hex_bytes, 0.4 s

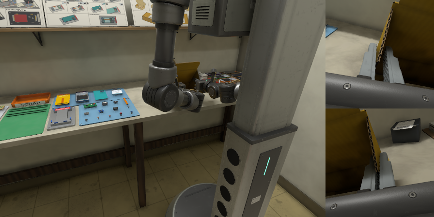R 205 349 1115, -39 2 92, 92 1 39, 3. L 24 348 1034, -41 1 91, 91 -1 41, 12. Base. Camera 463, 0 44 90, 100 -1 0

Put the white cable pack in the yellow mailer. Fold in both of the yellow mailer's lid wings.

800800800800800800F299897E146A6D573E82EEA2800800800
